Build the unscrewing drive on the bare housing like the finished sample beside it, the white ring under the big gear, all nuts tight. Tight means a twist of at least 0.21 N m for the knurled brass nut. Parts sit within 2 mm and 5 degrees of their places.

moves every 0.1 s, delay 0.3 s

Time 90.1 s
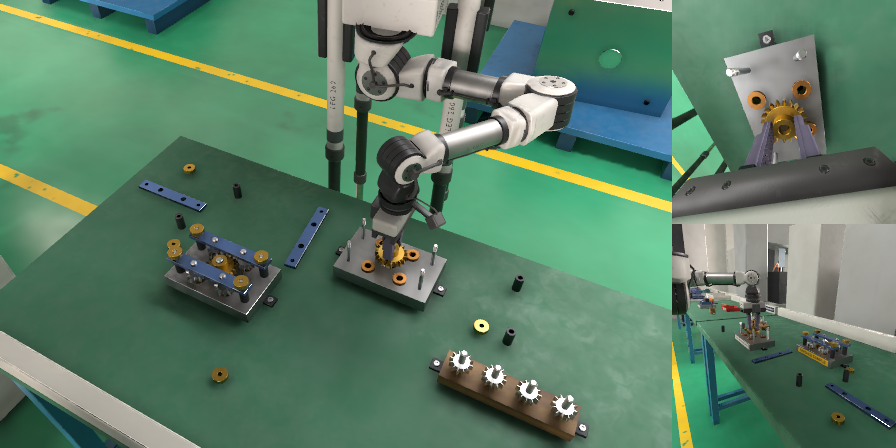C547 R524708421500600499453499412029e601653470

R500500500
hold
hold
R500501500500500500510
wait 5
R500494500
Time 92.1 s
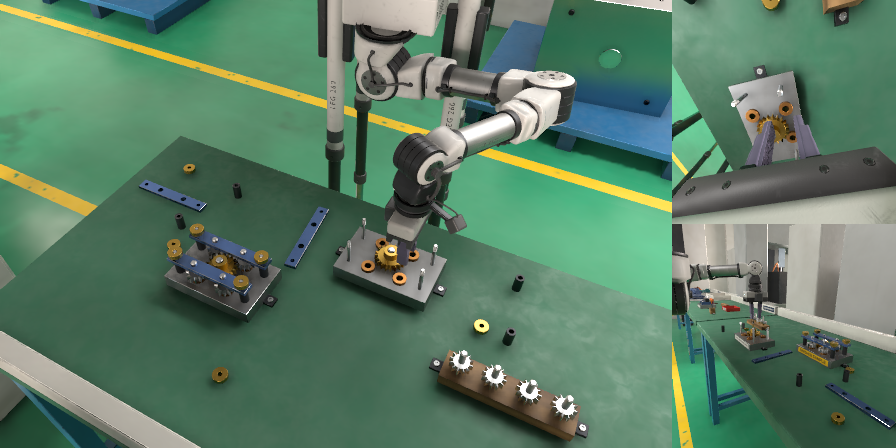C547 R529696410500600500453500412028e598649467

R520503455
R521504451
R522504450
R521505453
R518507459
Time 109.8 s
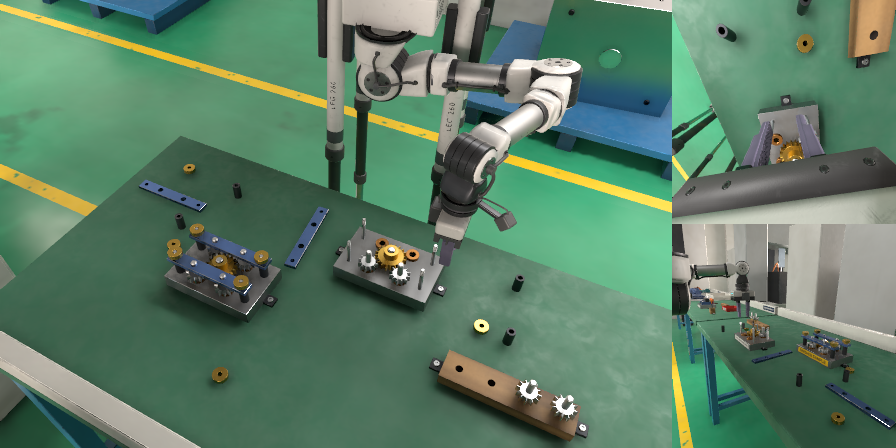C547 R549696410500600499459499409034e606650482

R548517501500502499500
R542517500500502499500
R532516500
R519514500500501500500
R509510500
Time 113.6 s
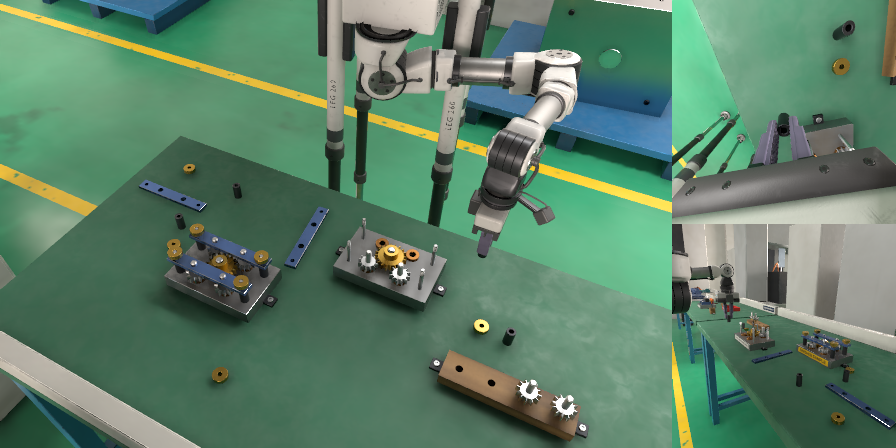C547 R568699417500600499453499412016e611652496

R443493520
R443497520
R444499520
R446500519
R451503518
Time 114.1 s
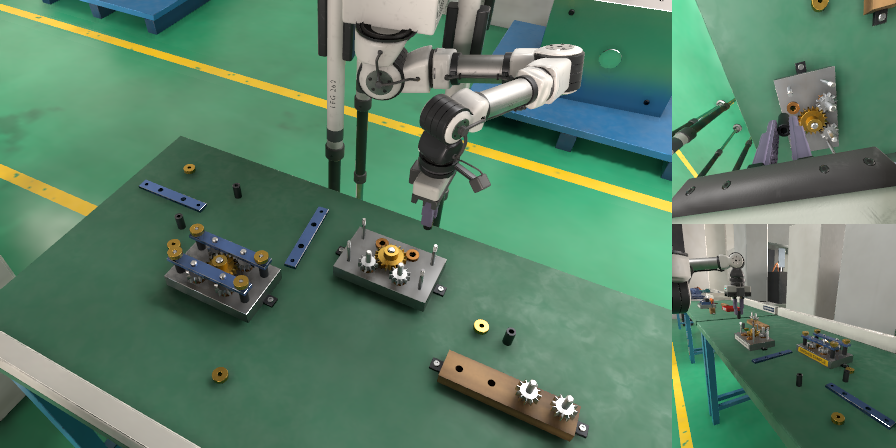C547 R538690428500600499453499412016e607644486

R464507513
R478511508
R490510503
R496508501
hold
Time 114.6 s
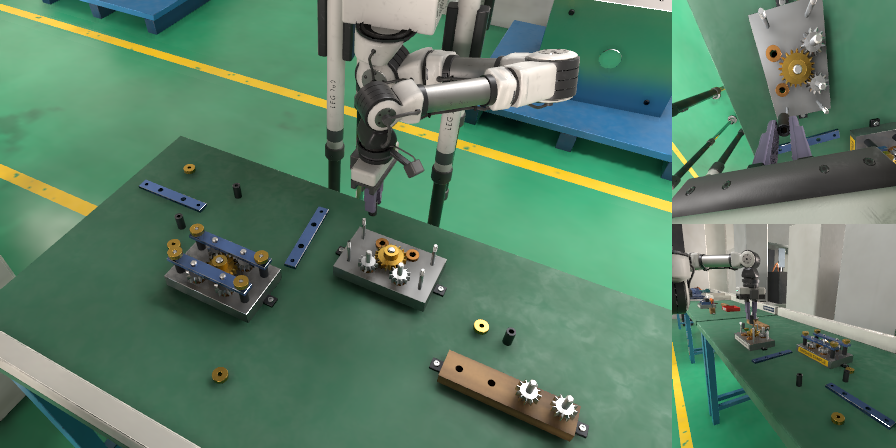C547 R513691438500600499453500412016e598639470

hold
hold
R500501500
R500503500
R500505500
R500507500
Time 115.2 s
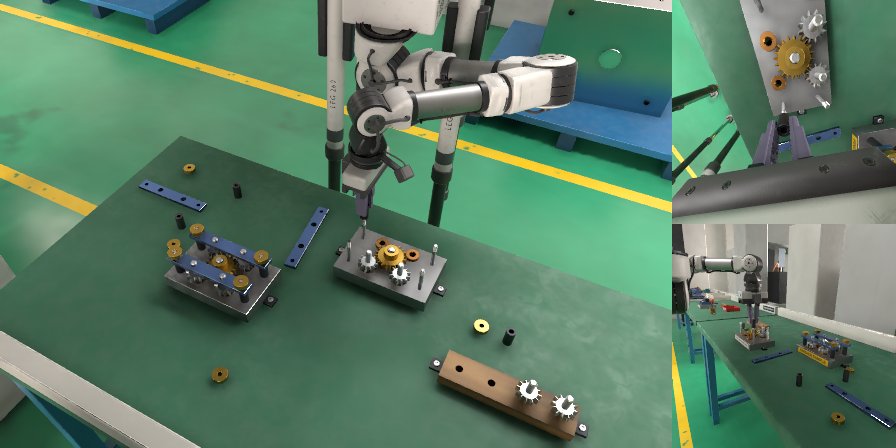C547 R511694438500600500453499412016e597639468

R500511500
R500516500
R500521500
R500524501
R500523501
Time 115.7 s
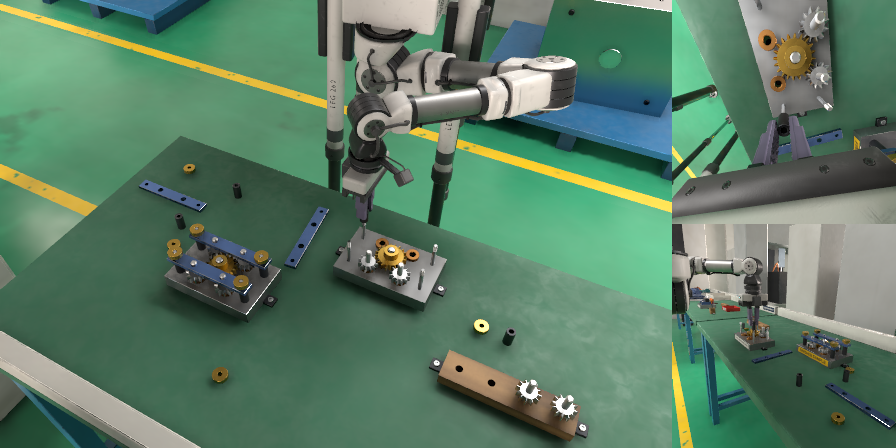C547 R511697438500600500453499412016e597641468

R500520500
R500514500
R500509500
R500504500
hold
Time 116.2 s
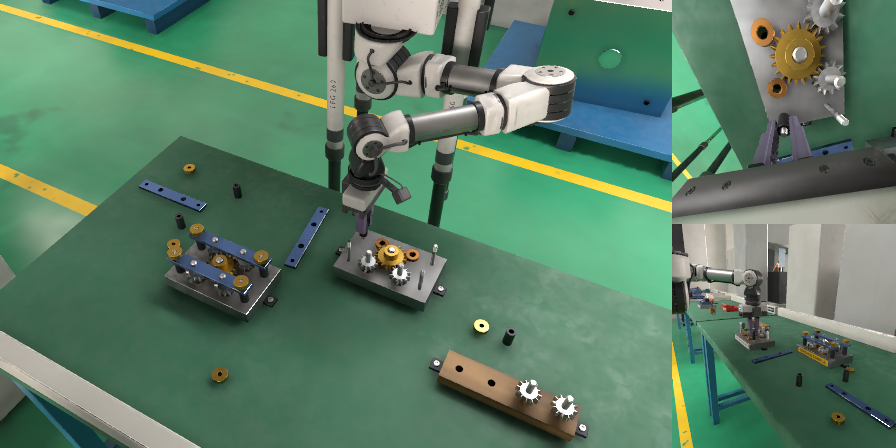C547 R511708438500600500453500412016e597646466

R500501500
hold
hold
R500501500500500500511
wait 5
R500491500
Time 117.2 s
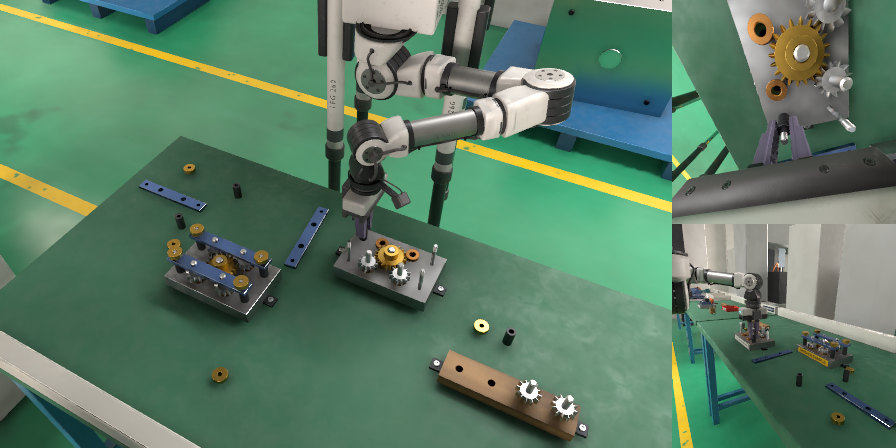C547 R511711438500600500453499412020e597647466

R500477500
R501465500
R501460500
R500468500
R499484500
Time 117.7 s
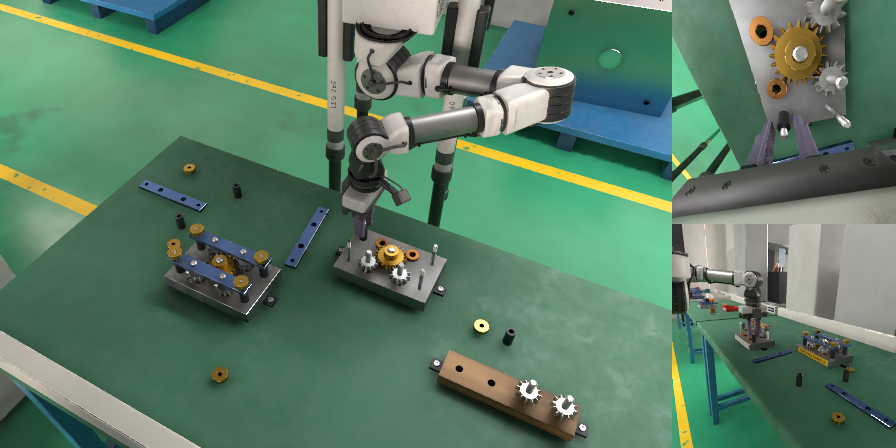C547 R511707438500600499453499412027e597645467

hold
hold
hold
hold
B501505500
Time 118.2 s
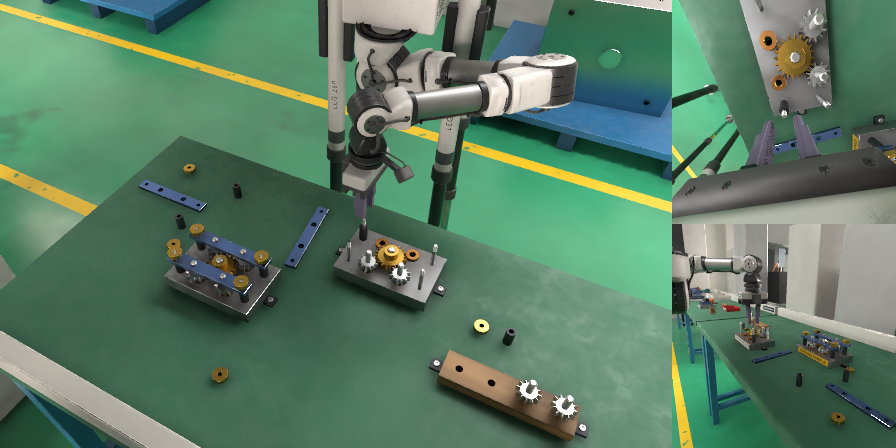C547 R511695439500600499453499412027e597639468

B504514500
R501500499 B507525500
B509532500
B509535500
B509533500
B507527500
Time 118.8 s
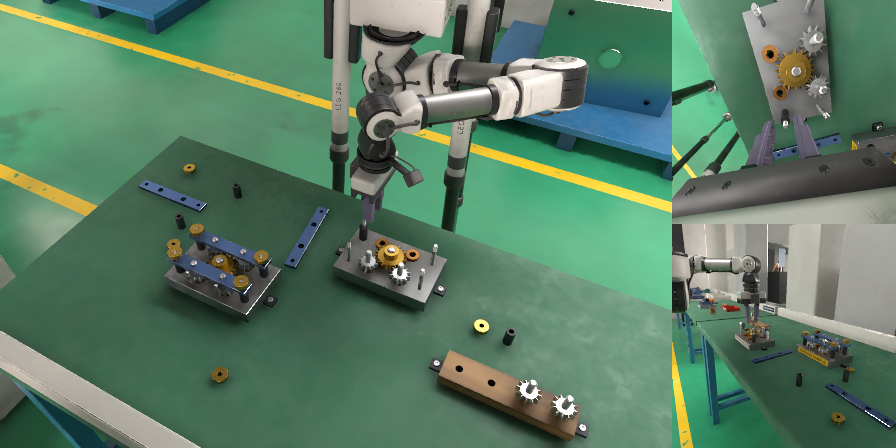C547 R516695435500600499453499412027e601639465

B505518500
hold
hold
hold
hold
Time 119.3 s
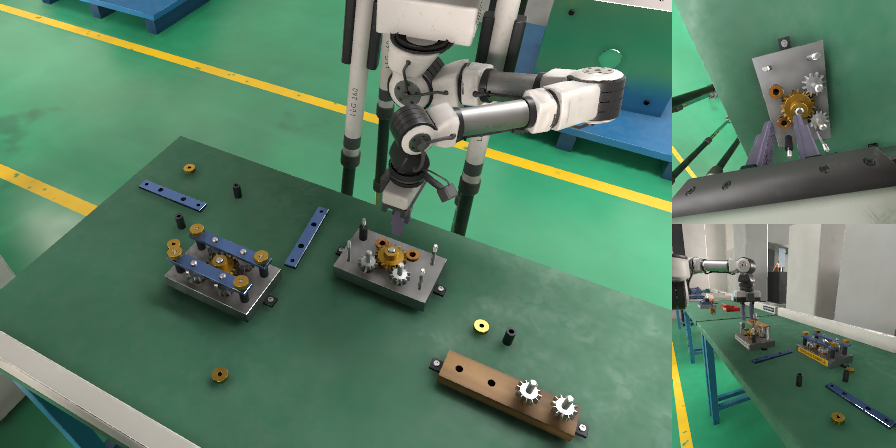C547 R528695427500600500453499412027e614640457

hold
hold
hold
R506500490
R514500479
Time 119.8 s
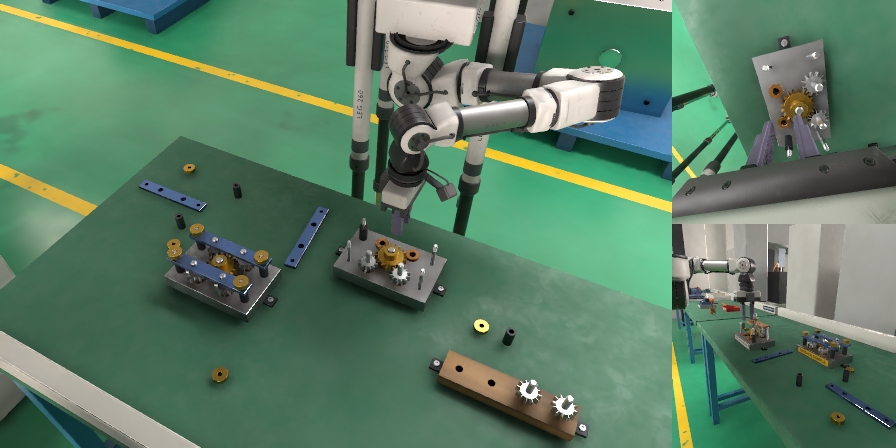C547 R528695427500600500453499412027e614640457

R522500465
R528501455
R531501449
R532501448
R532501448
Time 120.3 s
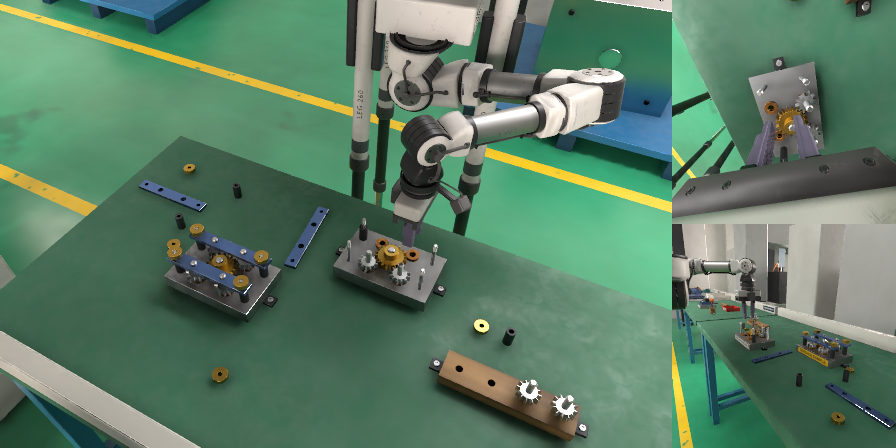C547 R534695417500600500453500412027e615641458

R532502448
R532502448
R532502448
R532502448
R532503448
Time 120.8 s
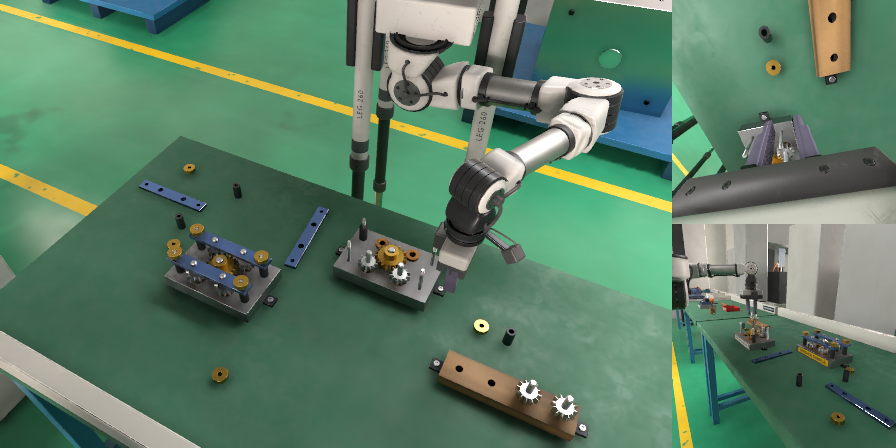C547 R550695391499600500453500412027e614645455

R532503448
R531502449
R528503453
R525506459
R517509471
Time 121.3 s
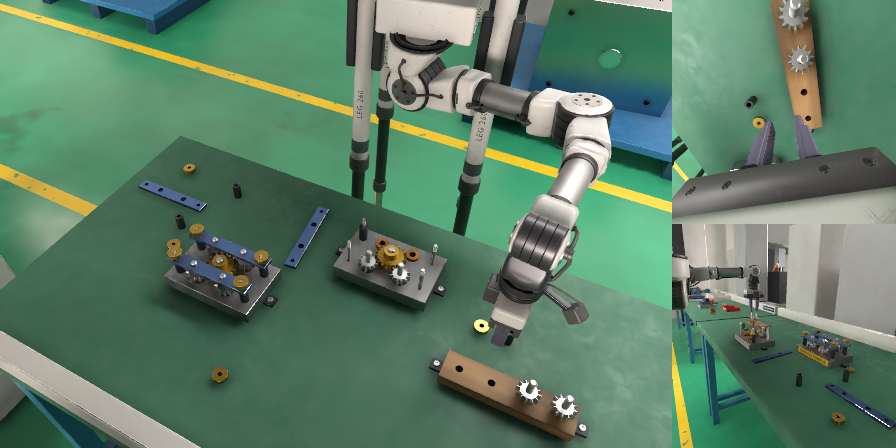C547 R564697367499600500453500412027e608647446

R510509482
R503506492
hold
hold
hold
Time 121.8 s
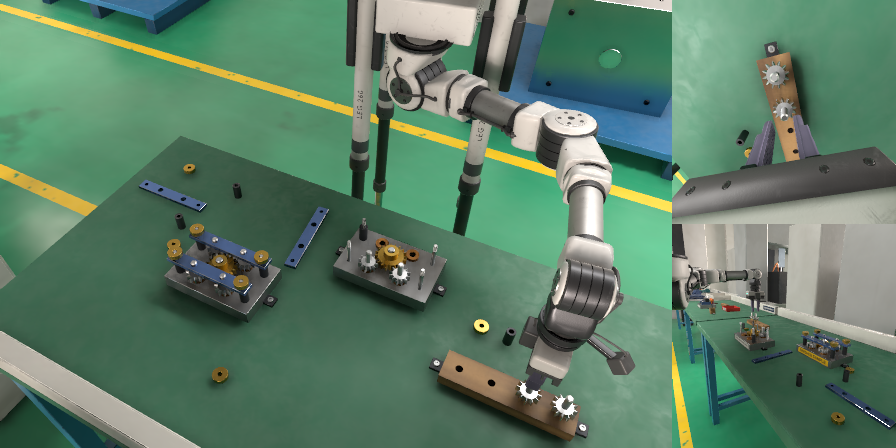C547 R575700350499600500453500412027e599650437

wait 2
R500506500
R500512500
R501516500
R501515500
R500512500
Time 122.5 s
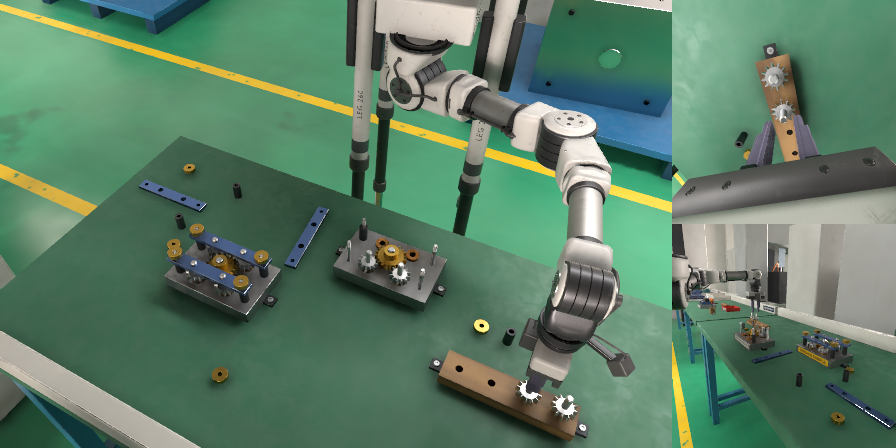C547 R575701349500600500453499412027e599650437

R500508500
R500504500
hold
hold
R500500500500500500480
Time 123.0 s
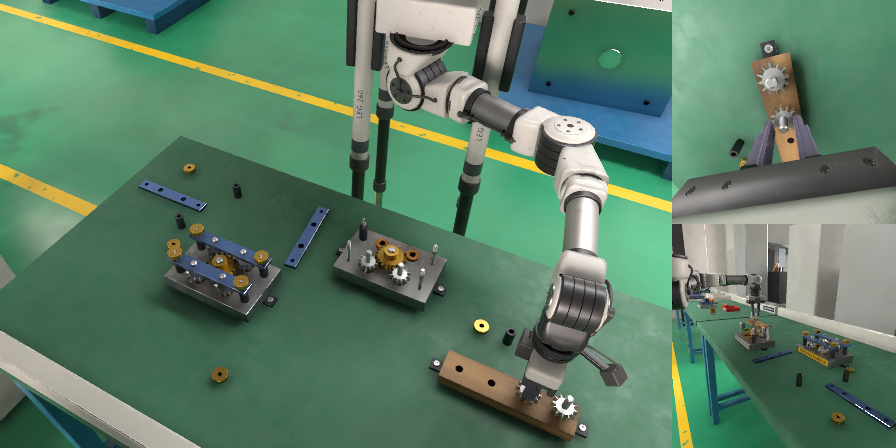C547 R575708349500600500453500412027e599654437

hold
hold
hold
hold
hold
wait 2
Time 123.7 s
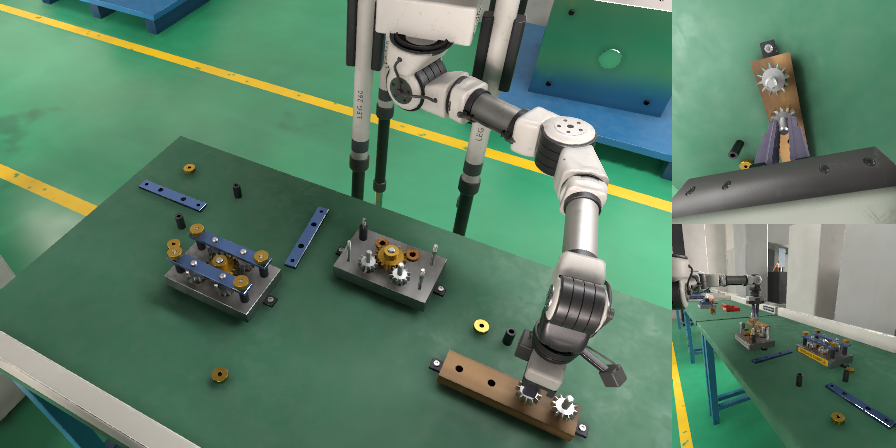C547 R575708349500600500453500412011e599654437

R500489500
R500476500
R498464502
R495461507
R486467520500499500500
R478475534
R472484545500498500500
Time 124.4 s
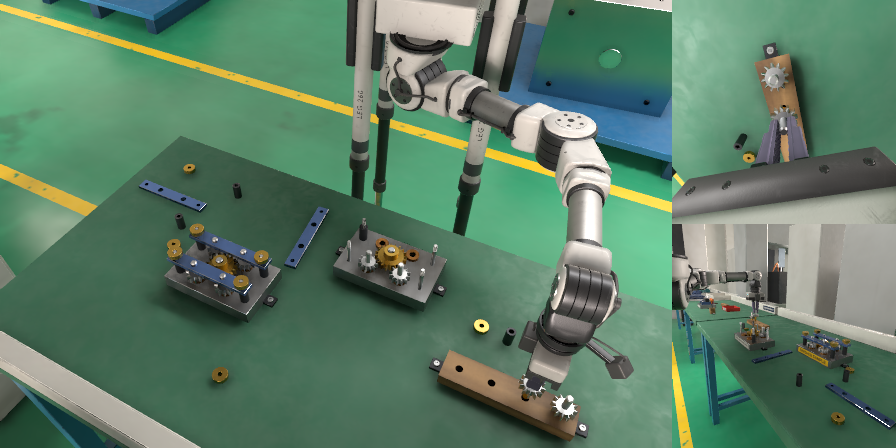C547 R575700349500600500453500412011e599650437

R468487549
R467490550501498500500
R467490550501498500500
R467491550501498501500
R466491550501498501500
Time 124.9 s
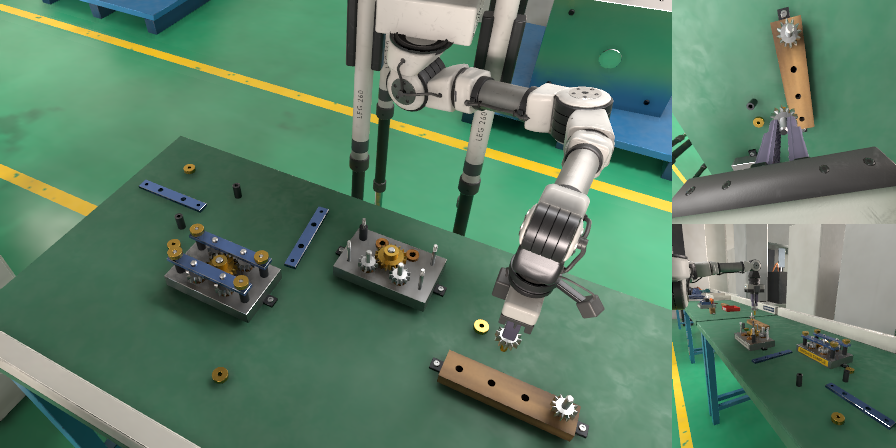C547 R564688366500600499455499411011e607643446

R466491550501498501500
R467491549500498500500
R470493546500498500500
R473495541
R474500538501498501500
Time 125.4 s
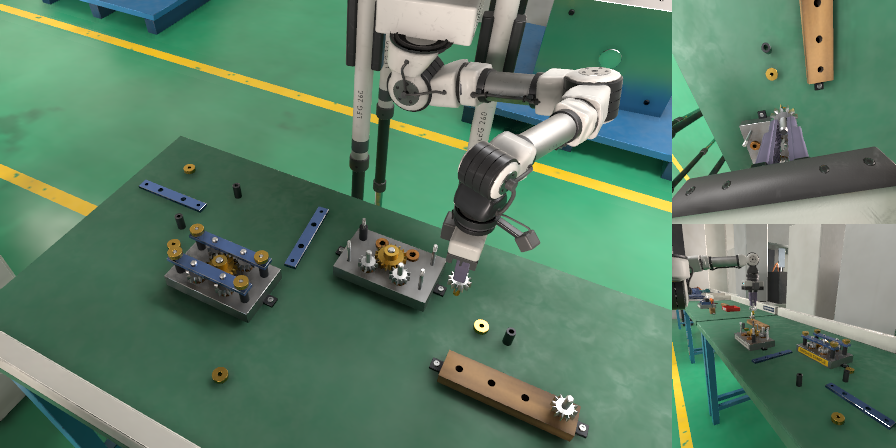C547 R549684389500600499458499409011e612638455

R475503537
R476506536501498500500
R476508536
R477509534500499500500
R478509533500499501500
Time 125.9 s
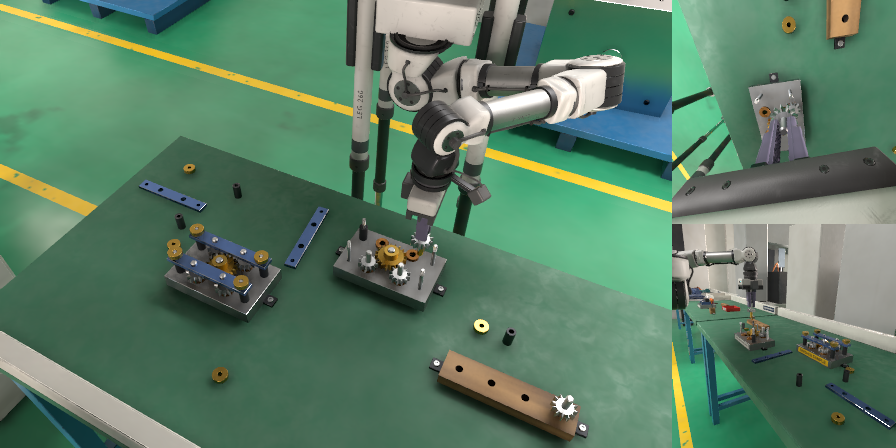C547 R534682412500600499461499408011e613634458

R481514529
R484521524500499500500
R489525515
R495523508
R499517502
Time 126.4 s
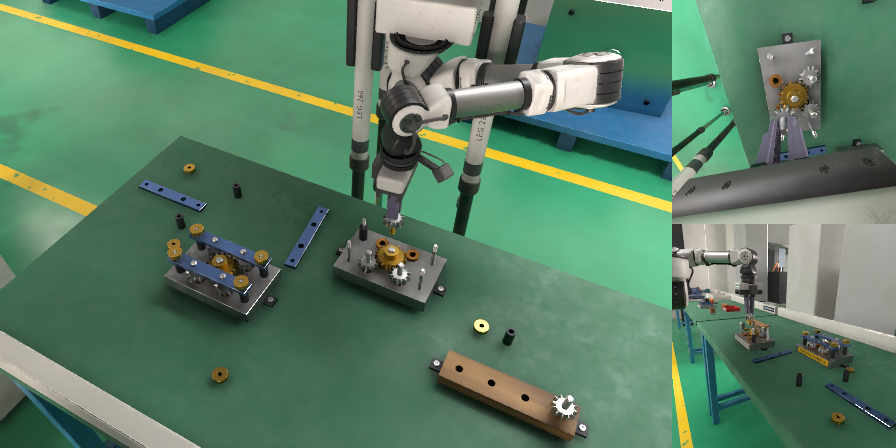C547 R523687429500600499463499407011e610632456

R500510500
hold
R500501500
hold
hold
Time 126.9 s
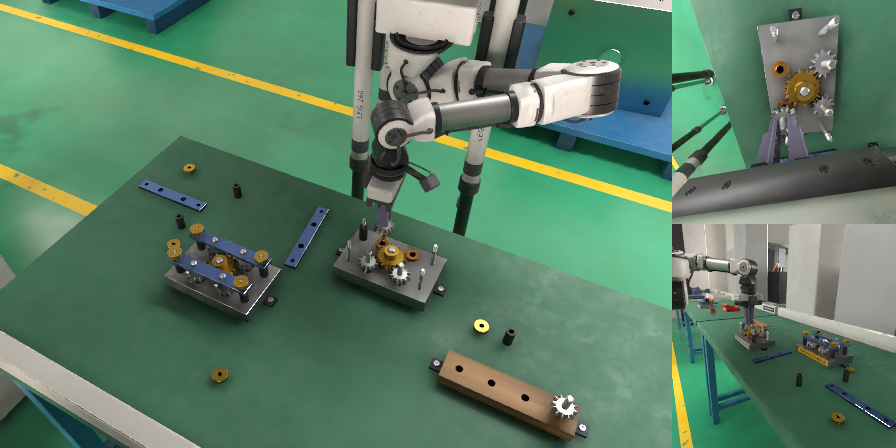C547 R521698434500600499463499407011e609634453

hold
R499500500500497500500
R498501500500494500500
R498502500500495500500
R500503500
R500504500
R500507500
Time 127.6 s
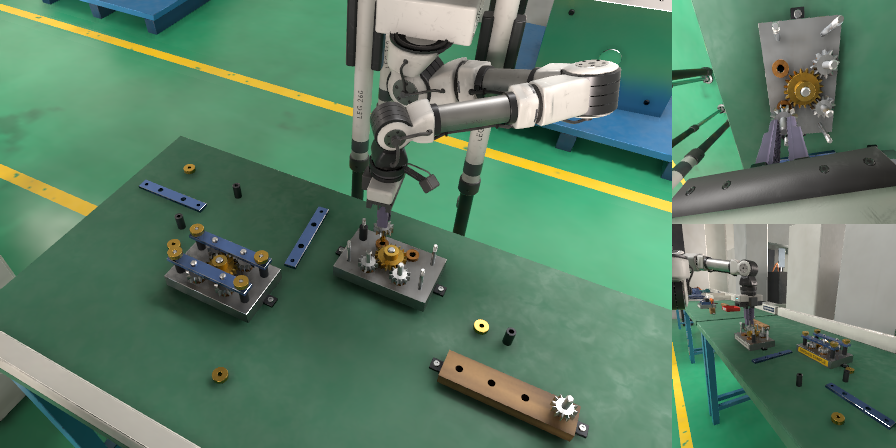C547 R520698434500600499466499406011e609634453

R500510500
R500512500
R500511500
R500509500
R500510500
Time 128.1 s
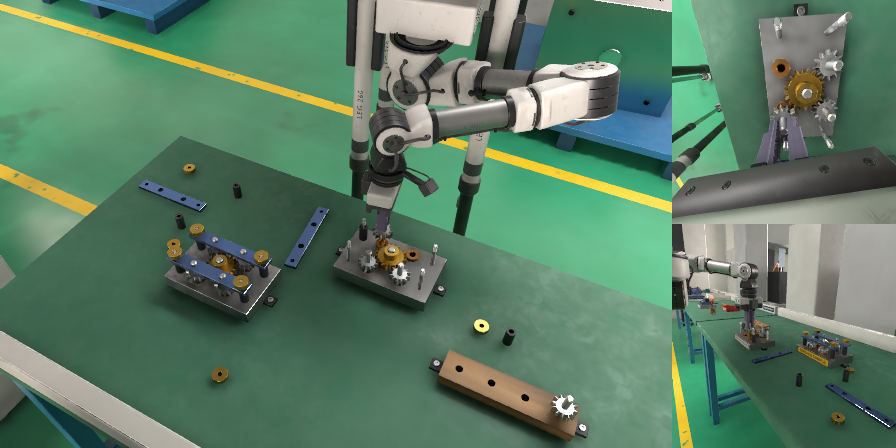C547 R520701434500600499469499405011e609635452

R500511500
R500508500
hold
hold
R500501500500500500510
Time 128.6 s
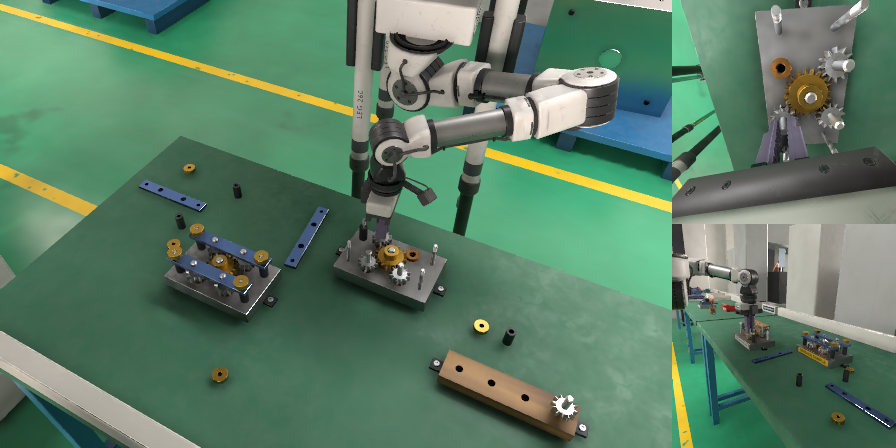C547 R520707434500600499469499405011e609637451

hold
hold
hold
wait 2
R500494500
R500484500
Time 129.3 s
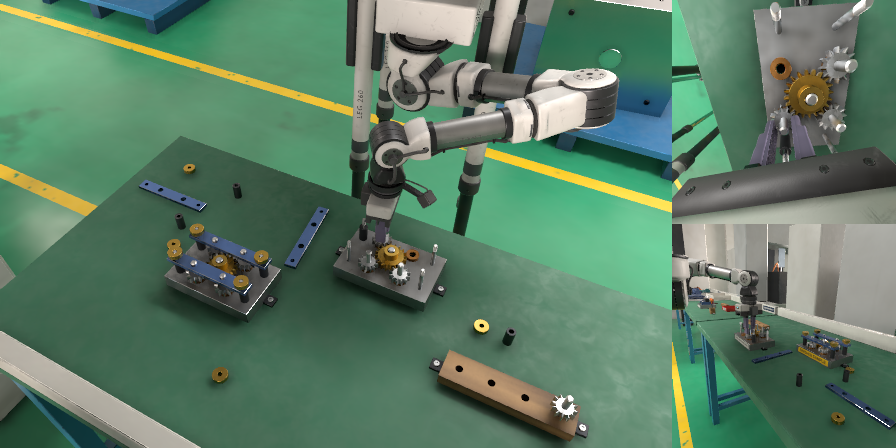C547 R520708433500600499469499405021e609637451

R503476496500500500507
R509473488
R518477477500501500500
R527485465500502500500
R532492458500502500500
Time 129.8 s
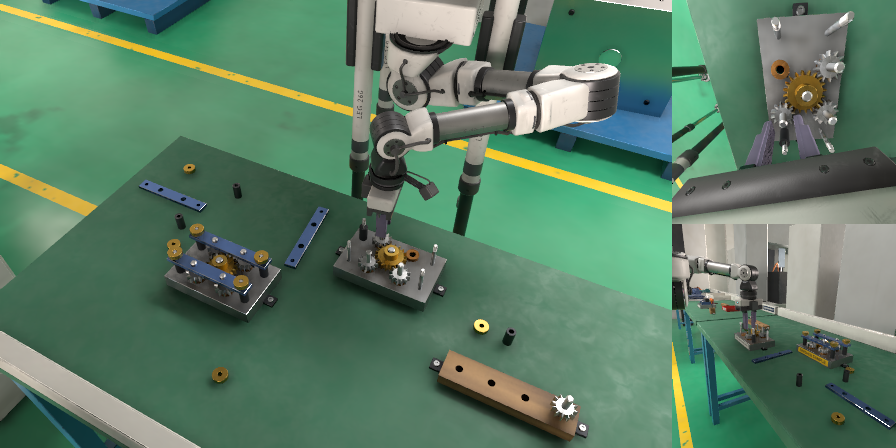C547 R520703433500600499469499405028e609635452

R533496457500502500500
R529498461500502500500
R525499467500502500500
R524500468500502500500
R527501464500502499500
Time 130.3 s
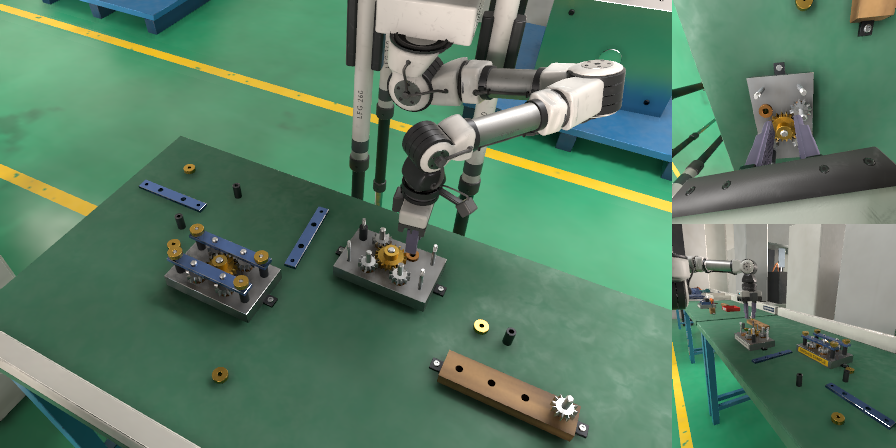C547 R535695414500600499466499406028e614637458

R531502459499502499500
R533502456499503500500
R535502455
R535502454500502500500
R535502454500502499500
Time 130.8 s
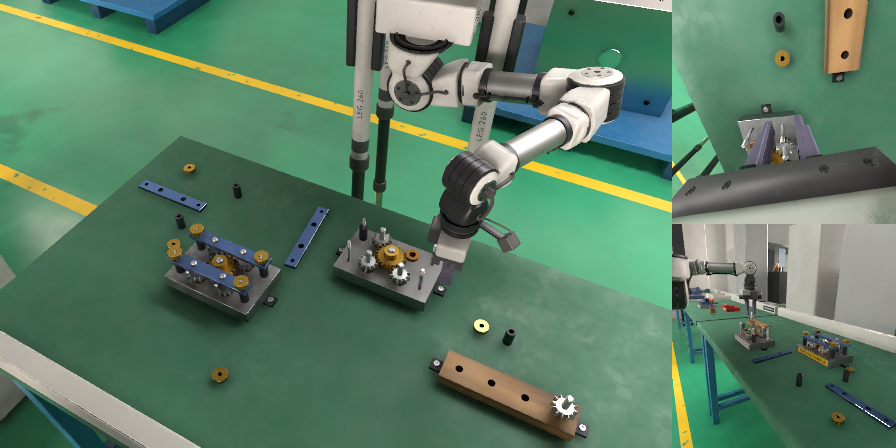C547 R547695397500600500463500407028e615641458

R534502453499503499500
R535502454499503499500
R535502454499503500500
R535502453499502500500
R534502453499502500500
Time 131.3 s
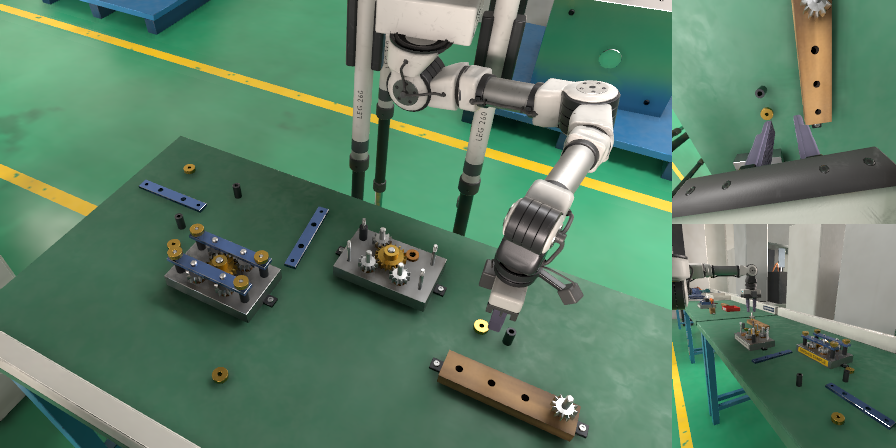C547 R566696372500600500458500409028e612644452

R532502456499502499500
R529504460499502499500
R522507470499502499500
R513509481
R506508490
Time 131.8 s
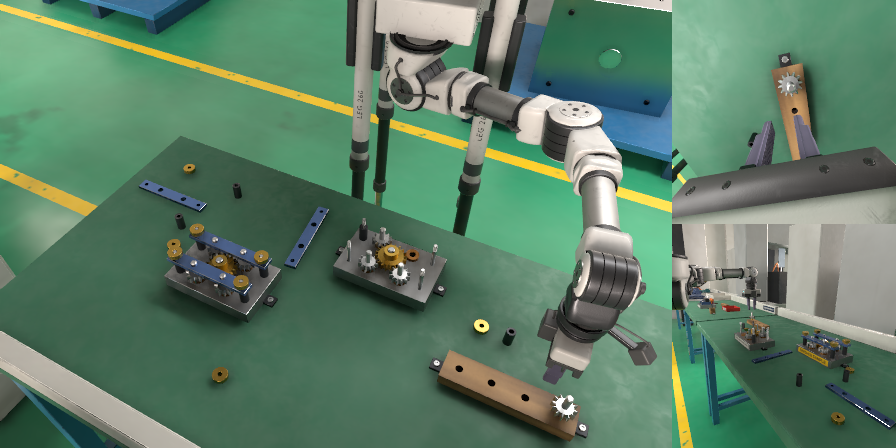C547 R583697349499600500454500411028e601647439

hold
hold
hold
hold
R500506500
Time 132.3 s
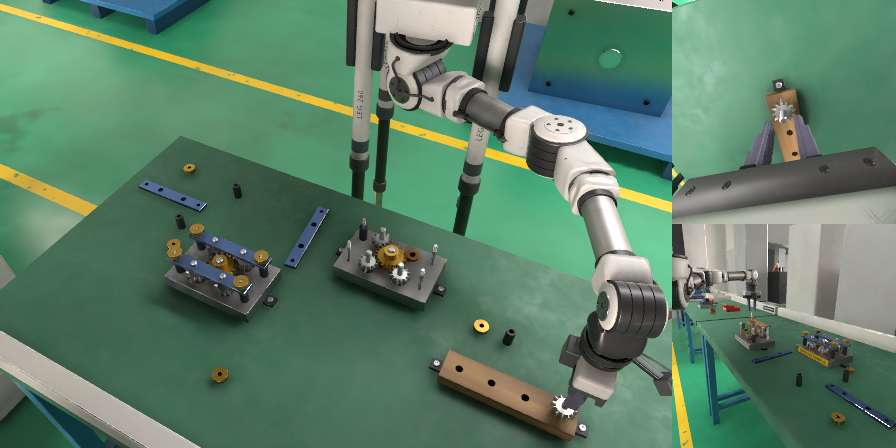C547 R588701342500600500453500412028e593650433

R500512500
R501516500
R500515500
R500512500
R500508500
hold
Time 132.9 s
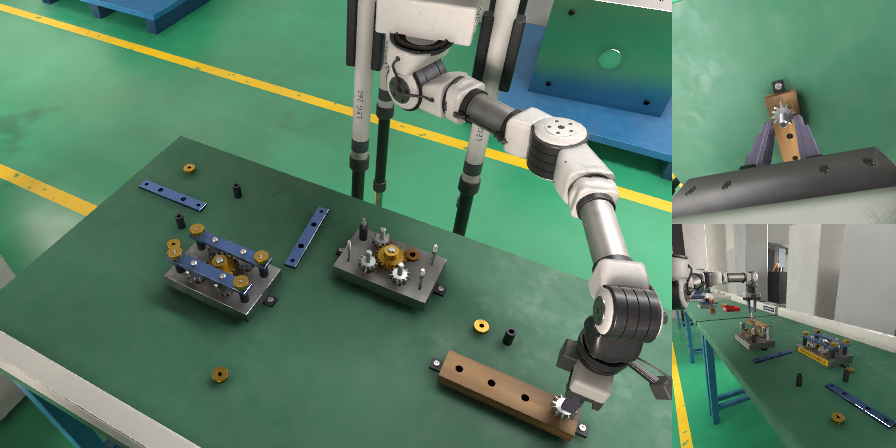C547 R588704342500600499453499412028e594652433

hold
hold
R499500500500500500478
hold
R500500500
hold
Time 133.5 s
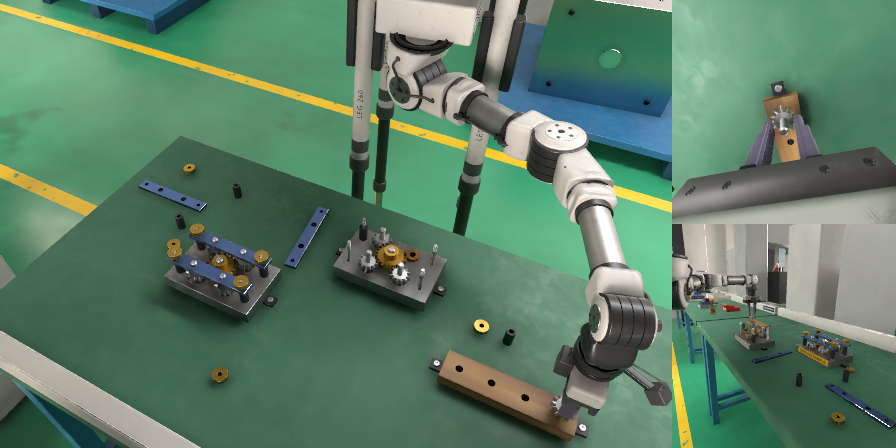C547 R588708342500600499453499412028e595654433

hold
hold
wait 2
R500489500
R500477500
R499464501
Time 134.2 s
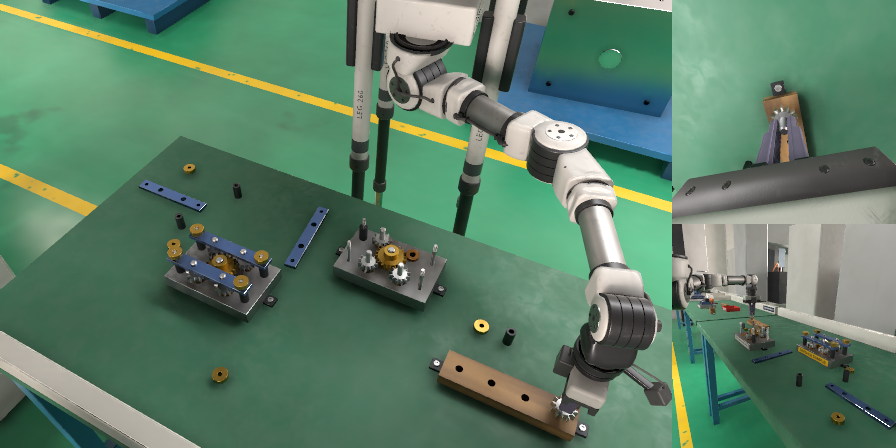C547 R588708342500600499453499412011e595654433

R497459503
R491463514500499500500
R483473527
R476484539500498500500
R471491546501497501500
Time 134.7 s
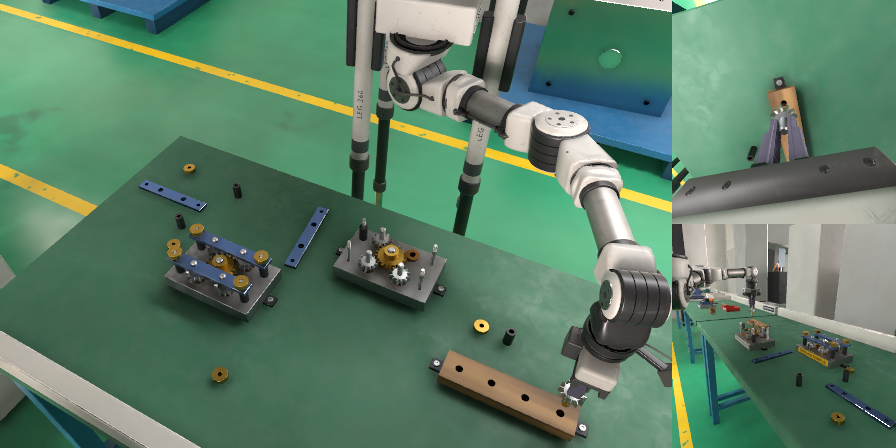C547 R587694343500600499453499412011e593648433

R468494549501496501500
R467494550501497501500
R467494550501497501500
R468495550501497500500
R468495550500497500500
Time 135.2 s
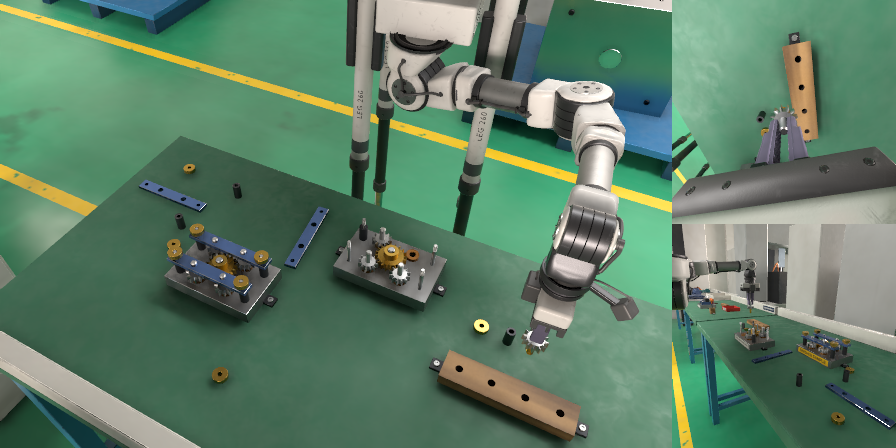C547 R574687364500600499458499409011e607641447

R468495550500497501500
R468494550501496501500
R468494550501496501500
R467494550501497500500
R468494549500497500500
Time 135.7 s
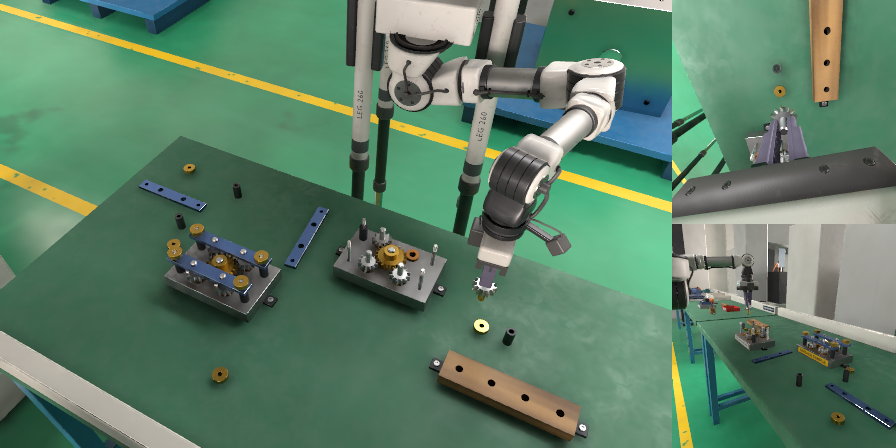C547 R559685389500600499462499407011e615637459

R470495545500497501500
R474498540501497501500
R479507533
R482517526501498500500
R486526521
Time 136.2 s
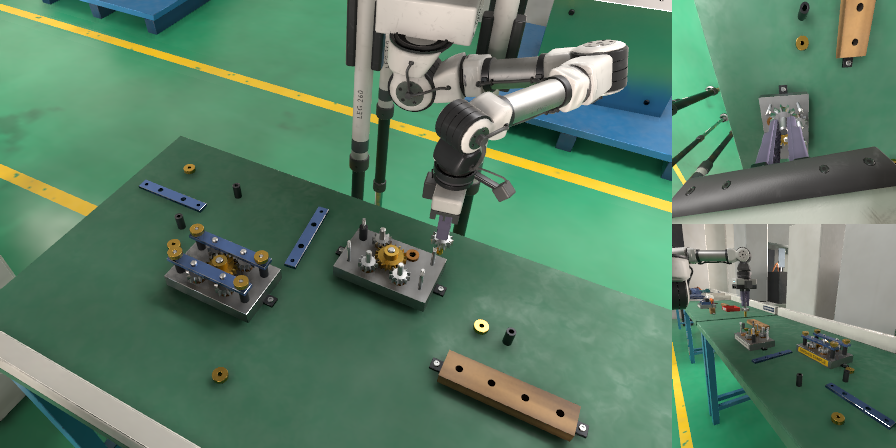C547 R543682413500600499467499405011e617632466

R489529517500499501500
R493527511
R496522505
R499515501
R500510500
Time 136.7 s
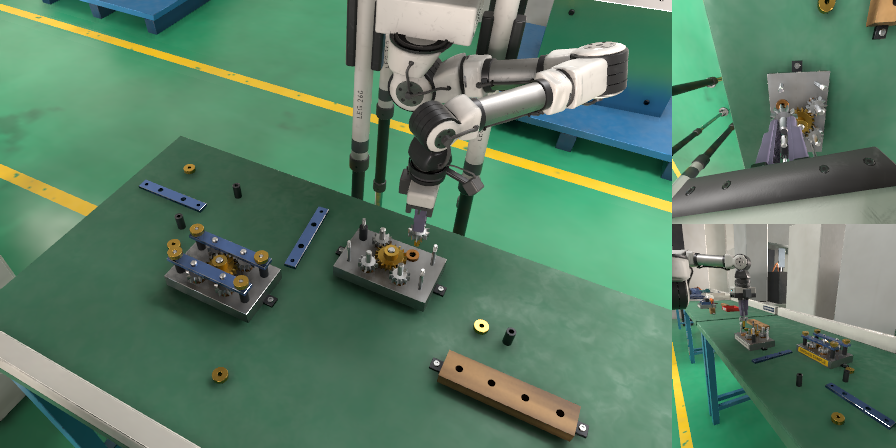C547 R536693425500600499470499405011e617633466

hold
hold
hold
R500501500500503500500
R500502501500506500500
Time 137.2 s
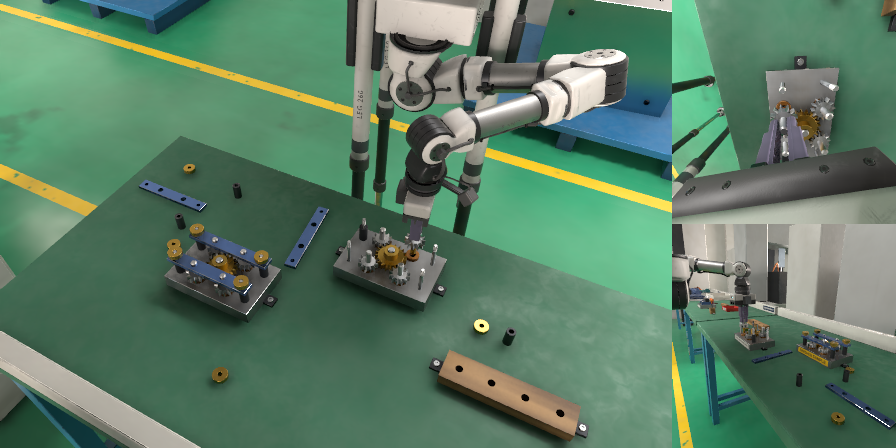C547 R535699425500600499470499405011e618636465

R500504501500505500500
R500506500
R500510500
R500512500
R500510500
R500508500
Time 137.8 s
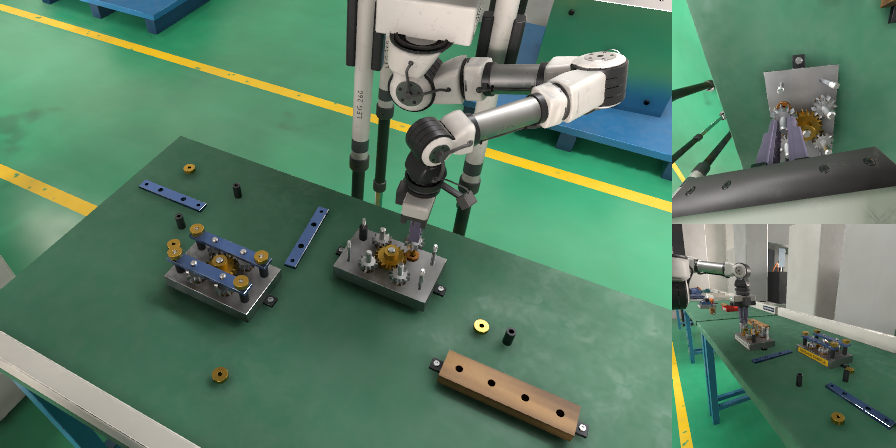C547 R535700425500600499465499407011e618637465

R500509500
R500511501
R500508501
R500503500
hold
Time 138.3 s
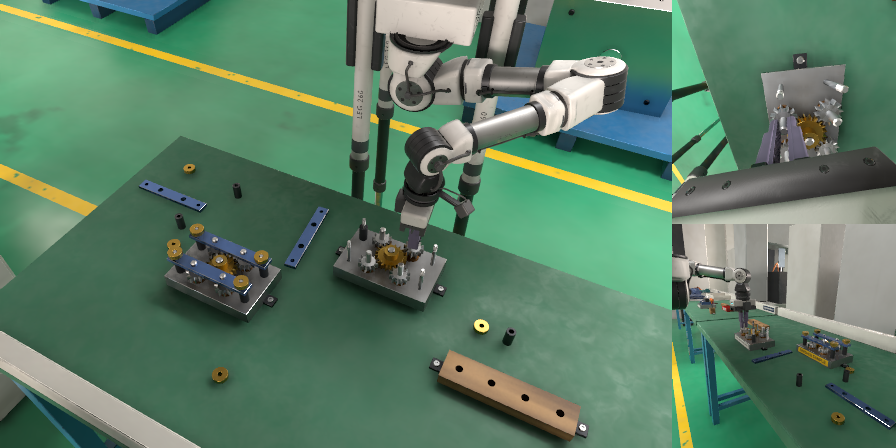C547 R535705425500600499464499407011e618640464

hold
R500501500500501500510
hold
hold
hold
hold
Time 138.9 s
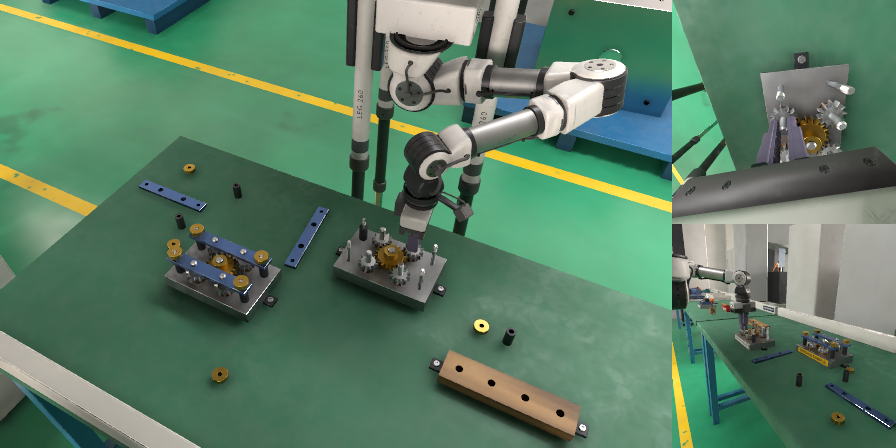C547 R535708425500600499464499407011e618640463

hold
R500494500
R500484500
R502475497500500500513
R506470493
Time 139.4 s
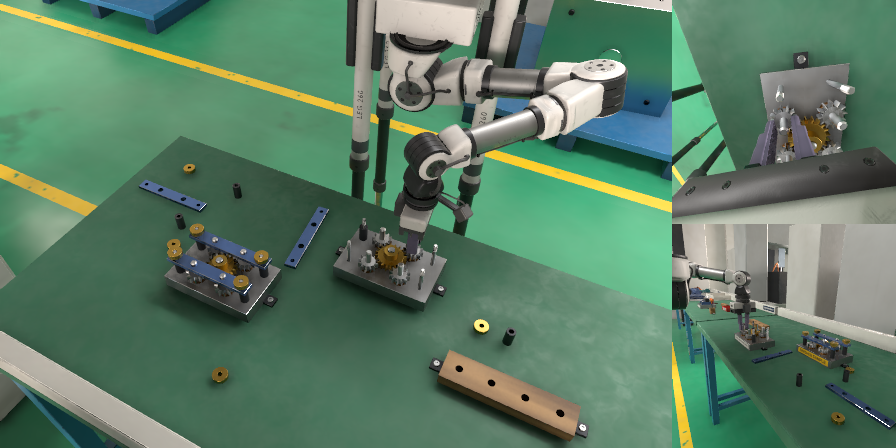C547 R535708425500600499464499407021e618640463

R512474486
R519484479500501500500
R523494474500502500500
R525500473500503499500
R527505470
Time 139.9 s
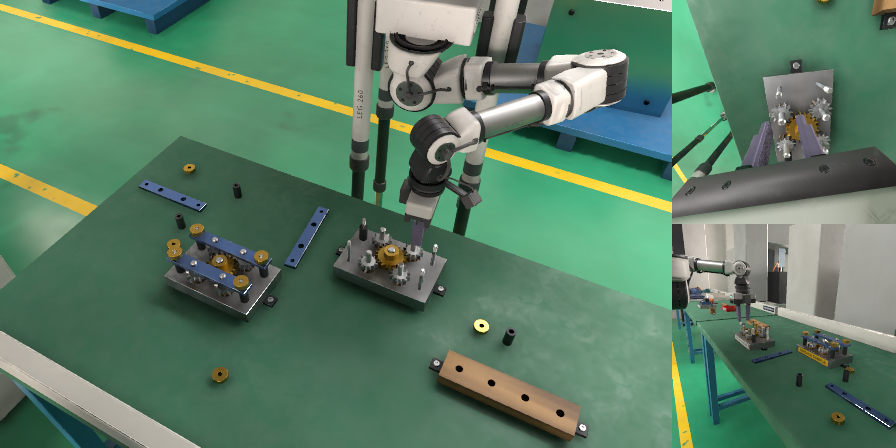C547 R538697423499600499464499407034e618636466

R531510465500503500500
R535514461500503500500
R537516459500503500500
R537517459499503499500
R537517459499503499500
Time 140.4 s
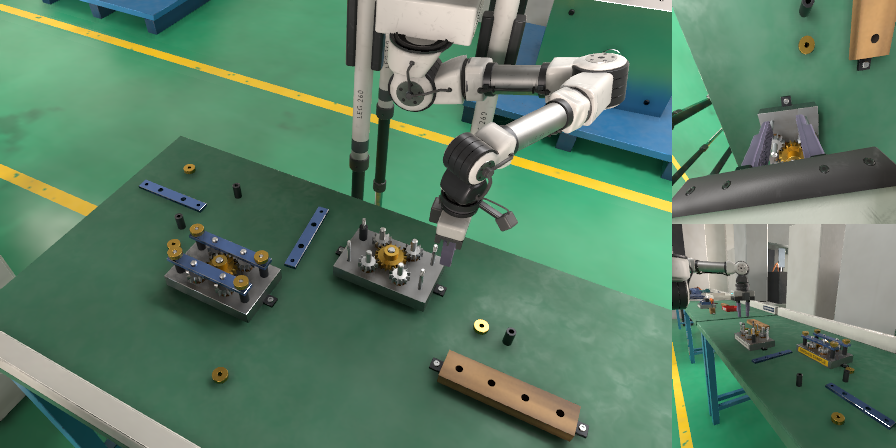C547 R551697408500600500460500408034e620640467

R535517461500503500500
R531517465500503500500
R522517474
R513515484499501499500
R506510492
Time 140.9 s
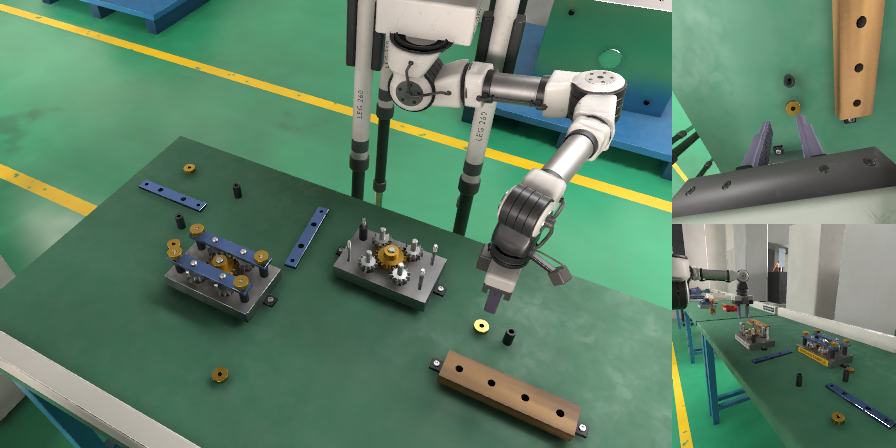C547 R569705387500600500455500411034e620647463

hold
hold
hold
R500500500
R500502500
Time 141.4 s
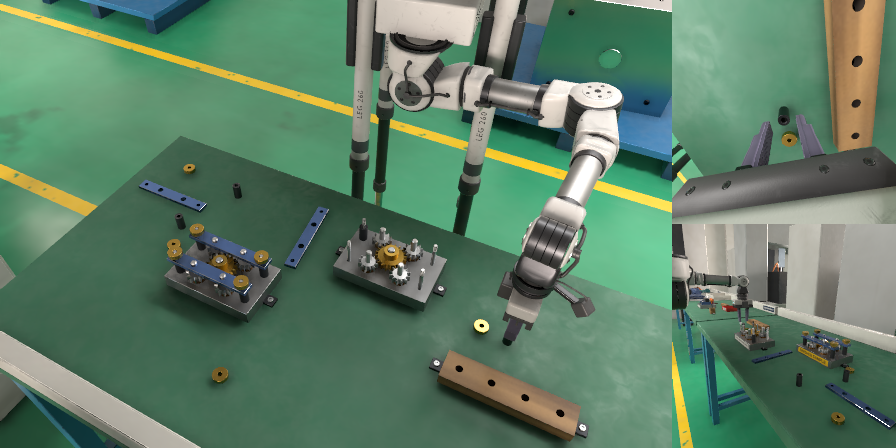C547 R576711379500600500453500412034e618651460

R500511500
R500520500
R500518500
R500511500
R500504500
